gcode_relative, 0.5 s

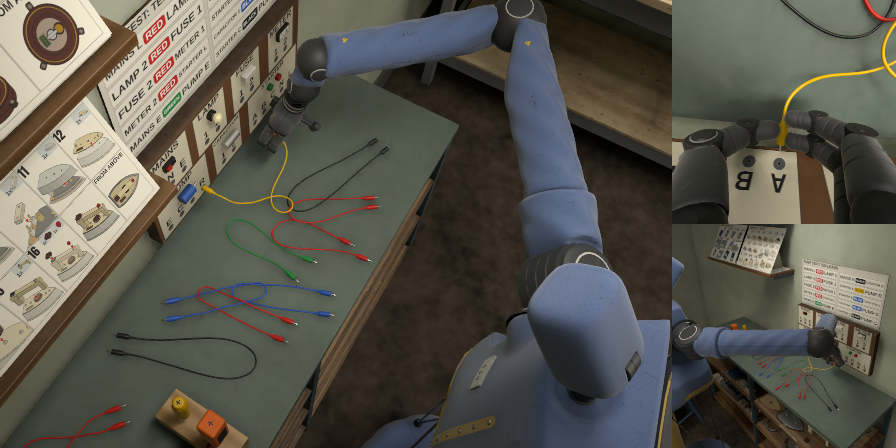R 793 -559 96, 31 -4 -95, 8 100 -1, 4, tips 0 -16 159, 15 10 160, -15 12 161. Base. Camera 353 367 1489, 12 -47 -87, -92 -38 7

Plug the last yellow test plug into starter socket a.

G91 G1 X3.2 Y-0.5 Z-2.5 A0.0 B0.0 C0.0 S0.0
